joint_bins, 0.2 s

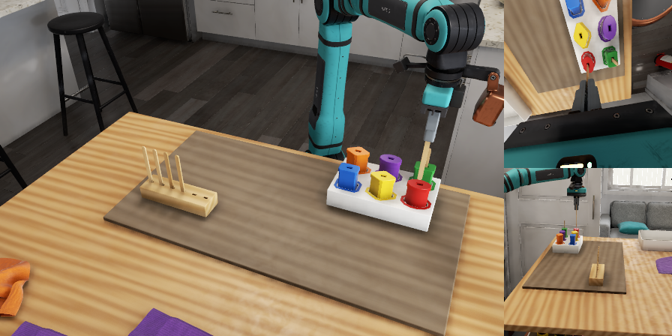R joints -51 -2 86 0 96 -51, 413 440 1115, 0 0 -100, -98 -21 0, 2. Camera 1287 686 1652, -62 -52 -59, -62 78 -4

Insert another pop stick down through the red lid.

127 128 133 128 124 127 1
